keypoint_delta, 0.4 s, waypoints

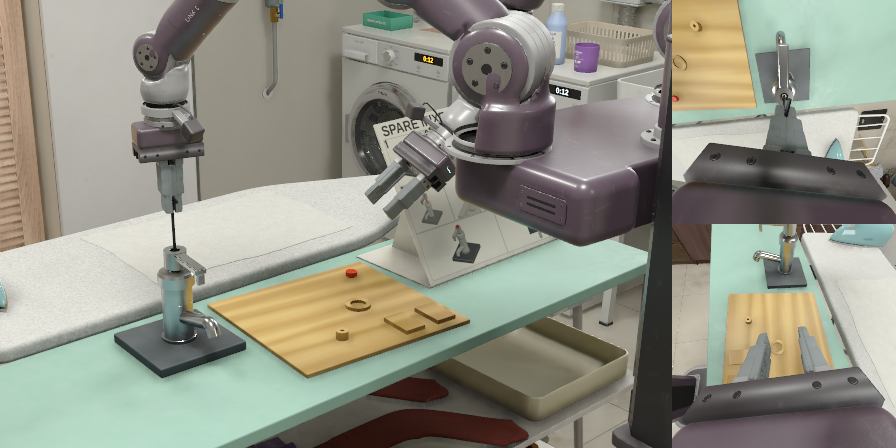R 77 576 1628, -71 63 -31, -56 -25 79, 40. L -242 525 1479, 1 100 1, -93 1 -38, 3. Base. Camera 1621, 0 35 94, 100 0 0

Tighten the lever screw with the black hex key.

R500501500502500499501499499 L500501499505499517495499482 B500500500
